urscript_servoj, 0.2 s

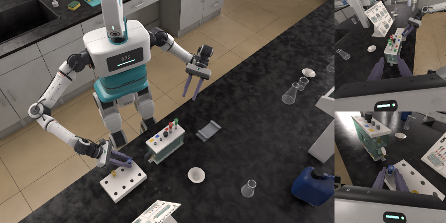R joints 44 59 -56 93 -72 43 -52, 549 -188 58, 38 71 -59, 88 -48 -1, 30. L joints 17 41 18 128 -93 94 -18, 435 227 243, 49 -66 -57, -81 -59 0, 46. Torso joints 361. Base. Camera 1233 -341 1357, -54 30 -79, 47 88 1
servoj([0.7643, 1.0252, -0.9690, 1.6291, -1.2613, 0.7503, -0.9109]) # right
rq_move(194) # right
servoj([0.3031, 0.7152, 0.3158, 2.2307, -1.6315, 1.6393, -0.3071]) # left
rq_move(164) # left
set_torso([0.361])
set_base([0.000, 0.000, 0.0000])

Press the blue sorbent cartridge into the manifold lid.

servoj([0.7649, 1.0263, -0.9696, 1.6305, -1.2627, 0.7502, -0.9085]) # right
rq_move(254) # right
set_base([0.000, 0.000, 0.0003])
